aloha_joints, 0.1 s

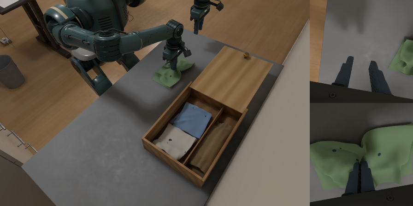R joints 101 5 -106 88 -78 76 80, 425 49 32, 1 0 -100, 1 -100 0, 3. L joints 108 59 -99 111 -79 93 54, 420 266 114, -1 0 -100, 6 -100 0, 32. Torso joints 259. Base. Camera 841 -560 739, -40 43 -80, 79 62 -6
[1.887, 1.036, -1.736, 1.931, -1.377, 1.621, 0.945, 0.29, 1.767, 0.084, -1.844, 1.540, -1.369, 1.327, 1.395, 0.02, 0.259, 0.000, 0.000, 0.000]

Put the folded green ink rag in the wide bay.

[1.886, 1.036, -1.736, 1.931, -1.378, 1.620, 0.945, 0.29, 1.782, 0.087, -1.830, 1.541, -1.355, 1.344, 1.391, 0.04, 0.259, 0.000, 0.000, 0.000]
